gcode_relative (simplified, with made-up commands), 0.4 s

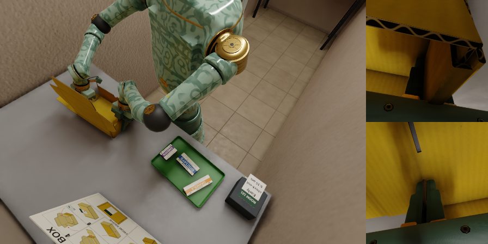R 483 -206 17, 21 7 -98, -33 94 0, 2. L 398 7 21, 39 13 -91, -33 94 0, 10. Base. Camera 539 543 876, -40 -38 -84, -78 61 9

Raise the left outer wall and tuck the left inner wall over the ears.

T1 G91 G1 X-7.6 Y-2.5 Z56.5 A-0.7 B1.9 C-0.2 S18.2
T2 G91 G1 X-1.3 Y-2.5 Z20.7 A-0.3 B-0.1 C0.0 S7.8
